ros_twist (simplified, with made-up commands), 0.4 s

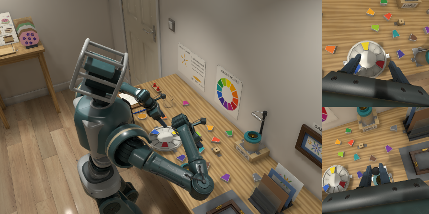R 410 -196 236, 50 -2 -86, -5 -100 -1, 21. L 389 116 170, 47 -19 -86, -38 -92 0, 80. Base. Camera -235 -1057 1265, 37 71 -60, 87 -48 -4

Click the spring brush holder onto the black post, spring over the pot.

right_twist: {linear: {x: 0.000, y: 0.000, z: -0.045}, angular: {x: 0.00, y: 0.00, z: 0.00}}
right_gripper: {position: 0.009}
left_twist: {linear: {x: 0.000, y: 0.000, z: 0.000}, angular: {x: 0.00, y: 0.00, z: 0.00}}
left_gripper: {position: 0.080}
cmd_vel: {linear: {x: 0.000, y: 0.000}, angular: {z: 0.000}}
